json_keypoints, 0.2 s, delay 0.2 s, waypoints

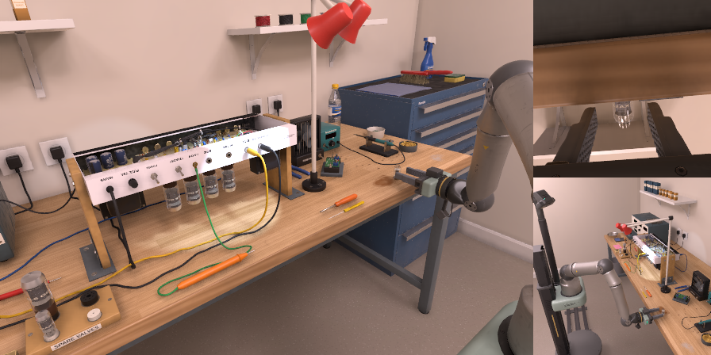R 574 -410 832, 100 0 0, 0 100 0, 49. Base. Camera 10 489 1291, 76 -50 -42, -57 -82 -6
{"arm": {"points": [454.1, -410.3, 831.3, 574.2, -444.2, 831.5, 574.0, -375.7, 831.6]}, "base": [0.0, 0.0, 0.000]}

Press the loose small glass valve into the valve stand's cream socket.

{"arm": {"points": [486.9, -408.0, 828.0, 606.8, -440.5, 827.5, 606.9, -376.0, 827.6]}, "base": [0.2, -0.5, 0.000]}
